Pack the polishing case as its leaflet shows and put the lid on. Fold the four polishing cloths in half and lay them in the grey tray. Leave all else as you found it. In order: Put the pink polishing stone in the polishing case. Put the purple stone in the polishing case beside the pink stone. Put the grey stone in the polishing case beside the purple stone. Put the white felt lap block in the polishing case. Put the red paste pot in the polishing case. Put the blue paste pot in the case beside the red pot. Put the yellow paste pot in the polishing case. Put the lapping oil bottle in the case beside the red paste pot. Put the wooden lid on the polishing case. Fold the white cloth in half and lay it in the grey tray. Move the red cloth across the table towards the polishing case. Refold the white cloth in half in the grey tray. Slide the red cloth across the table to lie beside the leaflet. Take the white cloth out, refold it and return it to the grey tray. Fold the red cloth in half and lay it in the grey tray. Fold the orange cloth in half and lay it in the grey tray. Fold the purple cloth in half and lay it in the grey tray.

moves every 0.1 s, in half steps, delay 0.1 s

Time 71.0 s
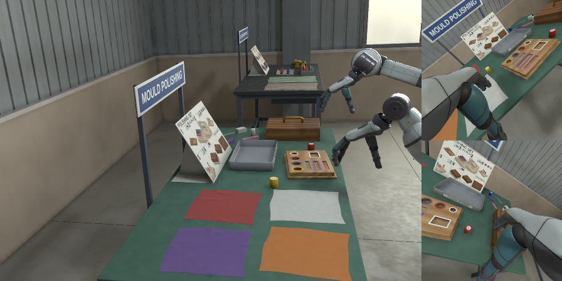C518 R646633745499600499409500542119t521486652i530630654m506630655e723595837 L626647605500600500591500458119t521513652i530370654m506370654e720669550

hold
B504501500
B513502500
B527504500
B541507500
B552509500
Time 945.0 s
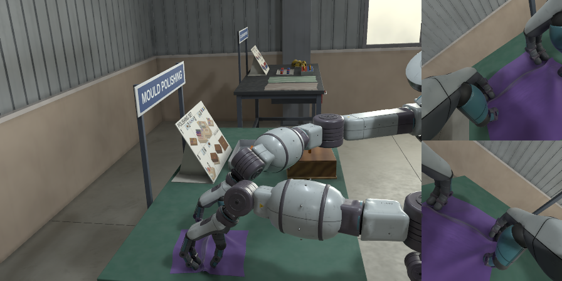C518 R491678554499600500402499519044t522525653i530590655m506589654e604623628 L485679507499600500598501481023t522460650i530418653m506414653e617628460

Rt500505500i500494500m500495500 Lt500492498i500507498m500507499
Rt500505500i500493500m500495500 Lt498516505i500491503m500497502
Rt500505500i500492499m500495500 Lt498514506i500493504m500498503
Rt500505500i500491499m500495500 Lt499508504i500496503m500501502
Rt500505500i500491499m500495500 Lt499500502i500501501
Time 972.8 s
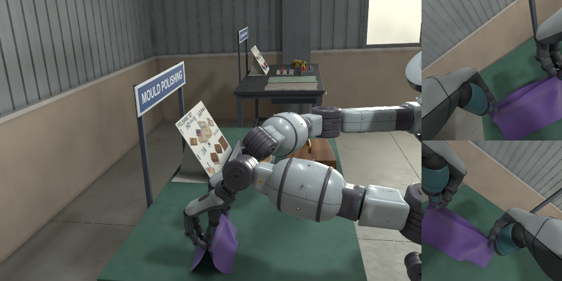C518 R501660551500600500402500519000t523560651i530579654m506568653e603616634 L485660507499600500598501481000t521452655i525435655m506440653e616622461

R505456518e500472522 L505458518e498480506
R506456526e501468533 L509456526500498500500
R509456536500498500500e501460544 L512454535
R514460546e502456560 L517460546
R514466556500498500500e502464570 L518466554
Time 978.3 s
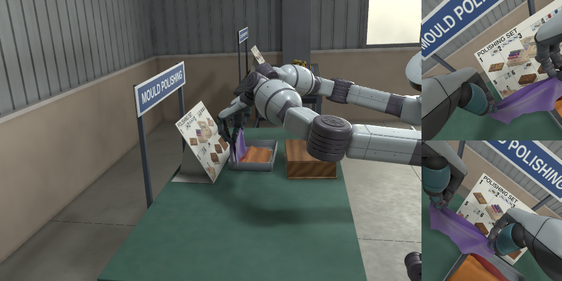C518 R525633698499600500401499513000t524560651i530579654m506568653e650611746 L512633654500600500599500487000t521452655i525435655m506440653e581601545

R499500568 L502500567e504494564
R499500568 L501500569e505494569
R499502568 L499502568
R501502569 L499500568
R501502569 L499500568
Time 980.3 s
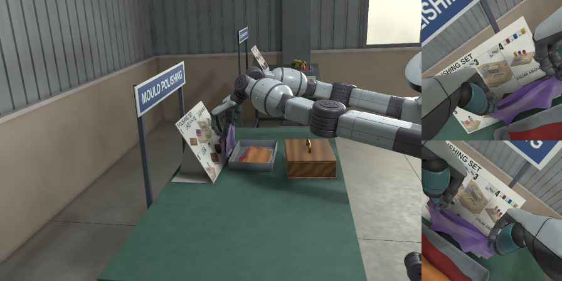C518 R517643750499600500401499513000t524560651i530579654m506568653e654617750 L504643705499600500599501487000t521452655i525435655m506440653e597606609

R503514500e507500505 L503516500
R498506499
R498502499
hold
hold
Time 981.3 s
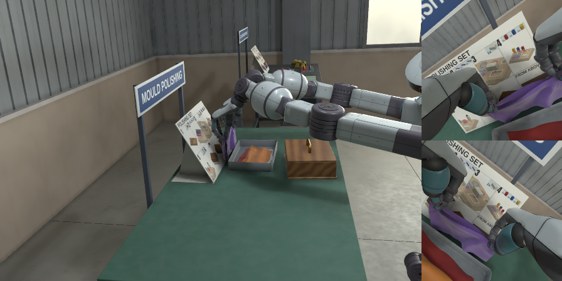C518 R517647750499600500401499513000t524560651i530579654m506568653e655618751 L504646706499600500599501487000t521452655i525435655m506440653e596608607

R503508500 L503510500
R506516499 L506516499
R511518498 L510518497
R519518497 L518518495e484504474
R525514496 L526516494e482500463
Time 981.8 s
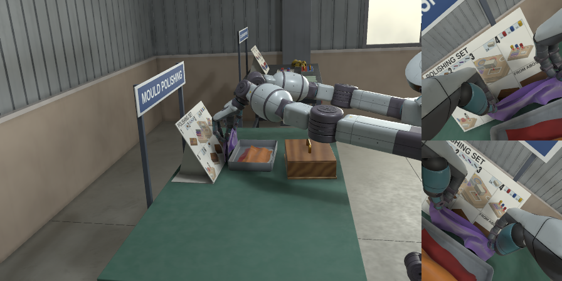C518 R519650750499600500401499513000t524560651i530579654m506568653e657619752 L506650705499600500599501487000t521452655i525435655m506440653e595609605

R529510493 L529510493
R532510493 L530508492
R532508493 L529508493
R529510493 L532510493
R529510493 L531512495
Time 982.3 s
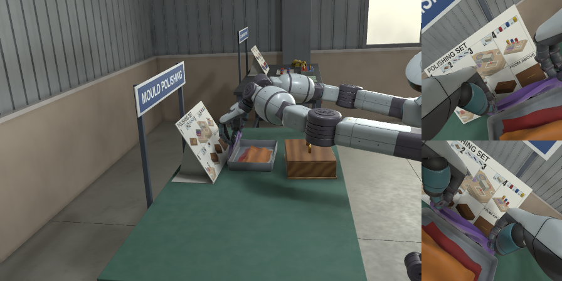C518 R526652748499600500401499513000t524560651i530579654m506568653e664621756 L513652704498600500599502487000t521452655i525435655m506440653e591609596

R529512493 L531512495
R531514495 L529514493
R531516495 L527514492
R529514493 L529514493e492500480
R529514493 L529514493
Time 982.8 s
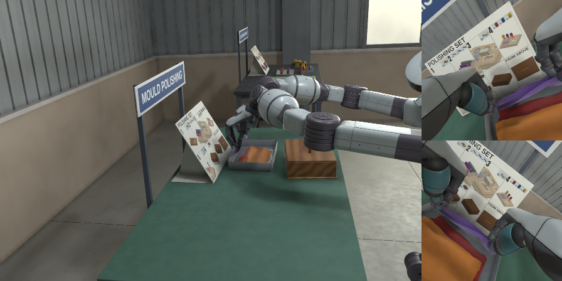C518 R534656747499600500401499513000t524560651i530579654m506568653e671623760 L520656702499600500599501487000t521452655i525435655m506440653e588611590

R529514493 L529512493
R529516493e526502511 L529516493
R526516494e525500510 L528516495
R528518495e525502510 L526516494
R528516495e529502511 L526516494
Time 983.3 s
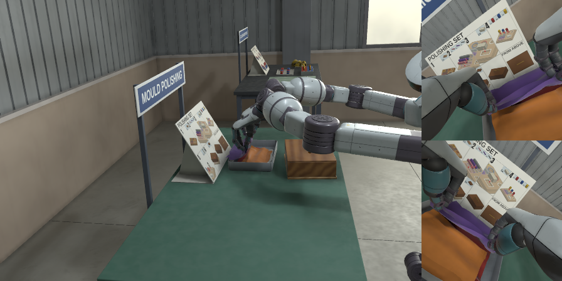C518 R540659745499600500401499513000t524560651i530579654m506568653e678624763 L528659700499600500599501487000t521452655i525435655m506440653e586612585

R527516492 L529518493
R526516494 L529518493
R526520494 L526518494
R526518494 L523518494
R528518495 L526518494e496502488
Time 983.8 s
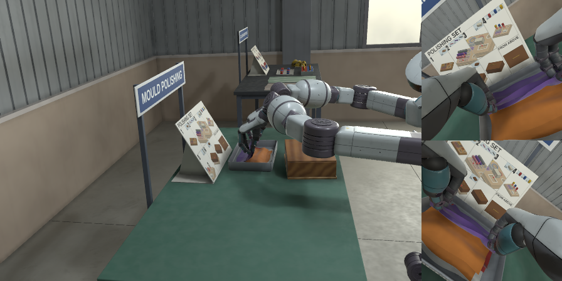C518 R547664743499600500401499513000t524560651i530579654m506568653e685625765 L534664699499600500599501487000t521452655i525435655m506440653e585614582

R526520494 L526518494
R526520494 L526518494
R522516496 L522518496
R519514497 L519516497
R514512498 L515512496
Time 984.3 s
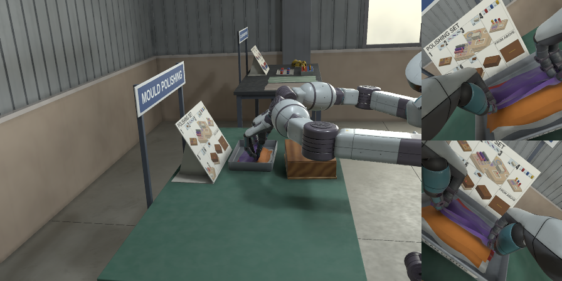C518 R553668742499600500401499513000t524560651i530579654m506568653e691626767 L540668698499600500599501487000t521452655i525435655m506440653e584616579

R511510498 L510510497
L504504498
hold
L502500501
hold
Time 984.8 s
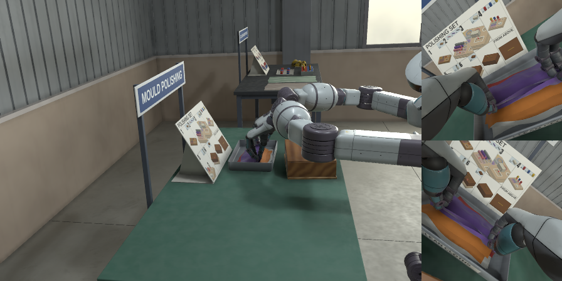C518 R555670742499600500401499513000t524560651i530579654m506568653e693627767 L542670697499600500599501487000t521452655i525435655m506440653e583617578

hold
hold
hold
Rt500506497i500493498m500499499
Rt498489501i500498500m500507500
Rt498477502i500502501m500513501
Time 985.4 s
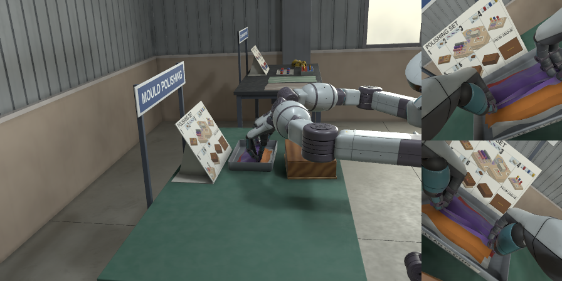C518 R555670742499600500401499513000t524560651i530579654m506568654e693627767 L542670697499600500599501487000t521452655i525435655m506440653e583617578

Rt498475502i500504501m500513501
Rt499484501
Ri500501500m500502500
Rt500499500
hold
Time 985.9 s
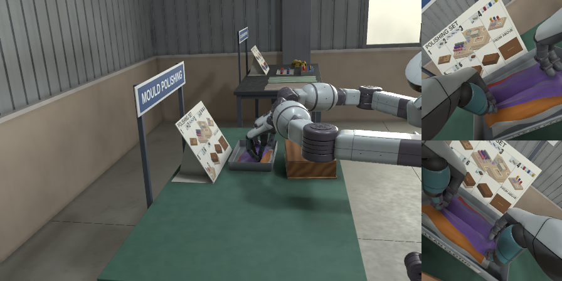C518 R555670742499600500401499513027t521535653i530581654m506582654e693627767 L542670697499600500599501487000t521452655i525435655m506440653e583617578

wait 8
R498500499
R496502499
R493502503
R493504503
R493504503
R494506501
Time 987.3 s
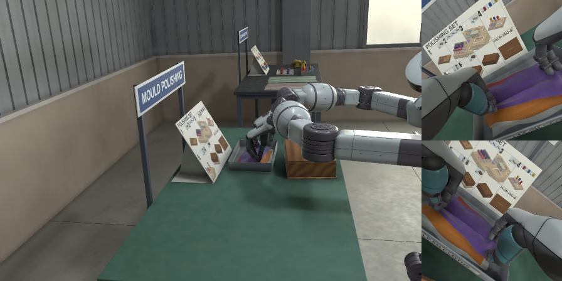C518 R554670742499600500401499513026t521534653i530581654m506581654e692627767 L542670697499600500599501487000t521452655i525435655m506440653e583617578

R494506501
R497508500
R500508500
R500506500
hold
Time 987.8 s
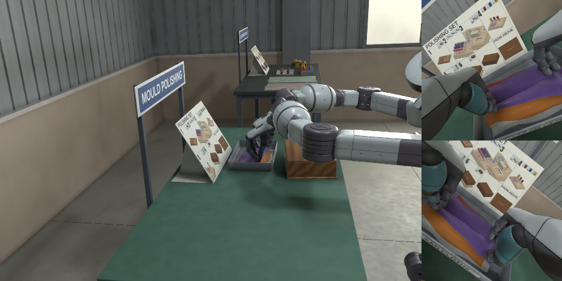C518 R553672742499600500401499513026t521534653i530581654m506581654e691628767 L542670697499600500599501487000t521452655i525435655m506440653e583617578

hold
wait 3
R500504500
R500506500
R500506500
hold
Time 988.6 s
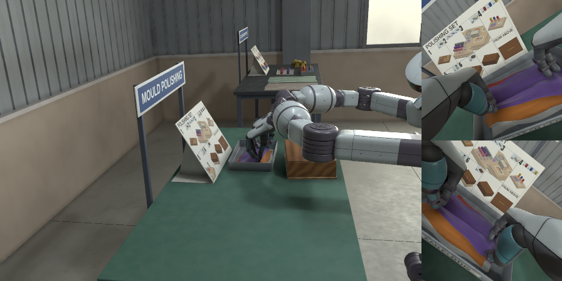C518 R553673742499600500401499513026t521534653i530581654m506581654e691628767 L542670697499600500599501487000t521452655i525435655m506440653e583617578

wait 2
R503500500t500503500i500498500m500497500
R504500501t500504500i500496500m500496500
R507500500m500496500
R506500499t500503500i500496500m500496500
R506500499t500503500i500496500m500496500
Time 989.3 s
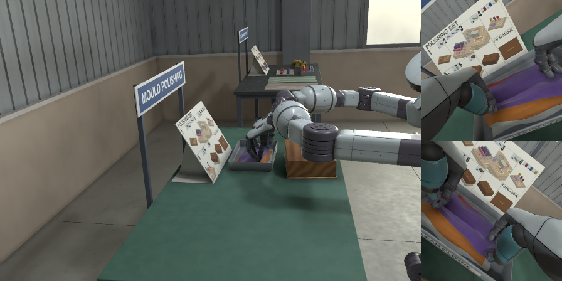C518 R554673742499600500401499513020t522538653i530578654m506578654e692628767 L542670697499600500599501487000t521452655i525435655m506440653e583617578

R506500499t500503500i500496500m500496500
R506500499t500503500i500496500m500496500
R506500499t500503500i500496500m500496500
R506500499t500503500i500496500m500495500
R506500499t499503500i500495500m500495500
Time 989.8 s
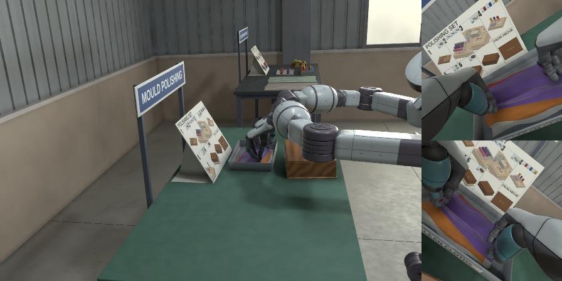C518 R555673742499600500401499513009t522542653i530572654m506571654e693628767 L542670697499600500599501487000t521452655i525435655m506440653e583617578

R506500499t499503500i500495500m500495500
R506500499t500503500i500495500m500495500
Rt500504500i500495500m500495500
Rt500504500i500495500m500495500
Rt500504500i500495499
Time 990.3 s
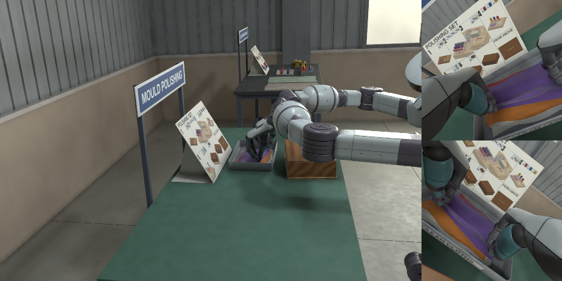C518 R556673742499600500401499513000t521547653i530565655m506564655e695628768 L542670697499600500599501487000t521452655i525435655m506440653e583617578

Rt500504500
Rt500505500
Rt500506500
Ri500499500
Rt502511496i499493497m500497498
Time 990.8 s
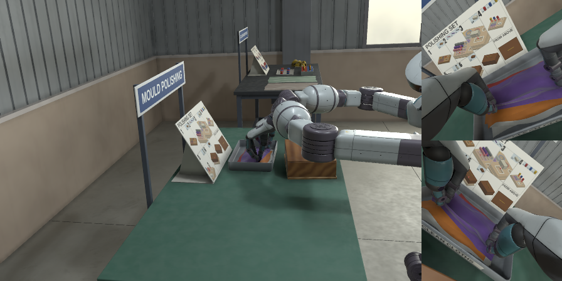C518 R556673742499600500401499513000t520549654i530563655m506561655e695628768 L542670697499600500599501487000t521452655i525435655m506440653e583617578

Rt503520492i499485494m501494496
Rt504526489i498481492m501492495
Rt504525490i498482493
R502498501i495484493m500493497
R503496500i494488495
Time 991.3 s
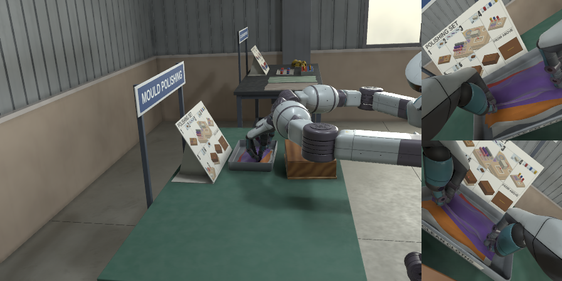C518 R556673742499600500401499513000t521554653i535558654m506560654e695628768 L542670697499600500599501487000t521452655i525435655m506440653e583617578

R506494499i497486494
R507492497e506490502
R508492499
R507492497
R508494499
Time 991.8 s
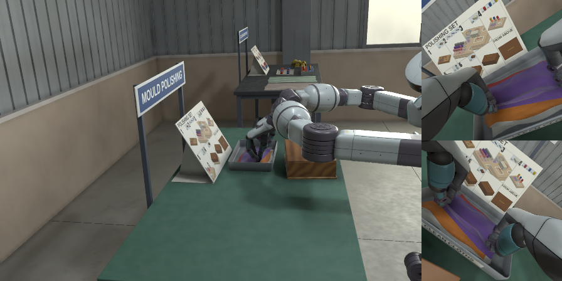C518 R558671741499600500401499513000t518554653i531560654m505560654e696627768 L542670697499600500599501487000t521452655i525435655m506440653e583617578

R510496497
R510496497
R509498494t503498501i499505501m501504501
R508498496
R508498496m501504500
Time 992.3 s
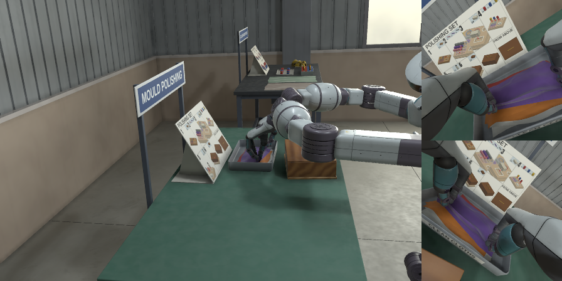C518 R560670741499600500401499513000t518553653i531560654m505561654e698626768 L542670697499600500599501487000t521452655i525435655m506440653e583617578

R508498499t502498500i500504500m500503500
R507498497
Ri501505501
Ri501505501
Rt503501500i501505501m500499500
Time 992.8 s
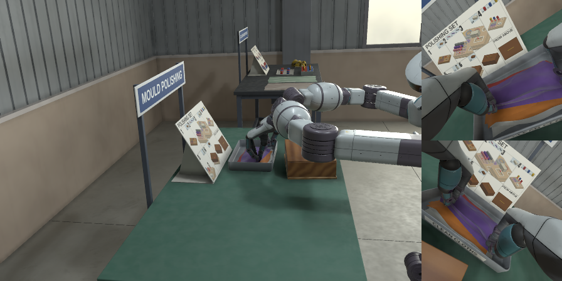C518 R562670740499600500401499513000t517551653i530560654m506565655e699626769 L542670697499600500599501487000t521452655i525435655m506440653e583617578

Ri501505501
Ri501505501
Rt503500500i501505501
hold
hold
Ri501505501
Rt502501499m500499499
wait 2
Rt502502499i501505500m500499499
Rt502501499i502510502m500501500
R499496502t502491501i501513501m500509501
R496492502t501480501i501521502m500517501
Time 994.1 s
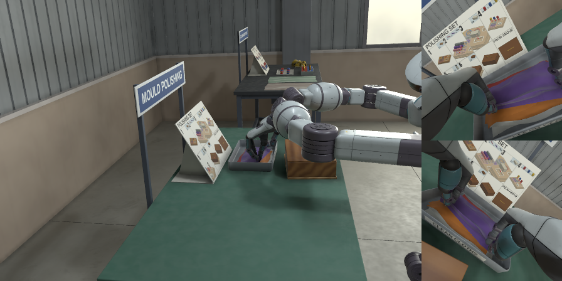C518 R562670740499600500401499513000t519550651i532567655m506565654e699626769 L542670697499600500599501487000t521452655i525435655m506440653e583617578

R492486501t500478501i500521500m500515499
R489486502t501485500i498513499m500514500
R487488505
R485492507
R484494506t501500500
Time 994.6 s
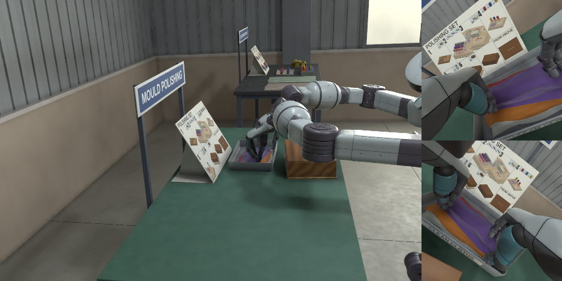C518 R559667741499600500401499513039t520528653i531588655m505586654e697626768 L542670697499600500599501487000t521452655i525435655m506440653e583617578

R482496505i499499500
R484498506
R484500506t501501501
R483500507
R482504505
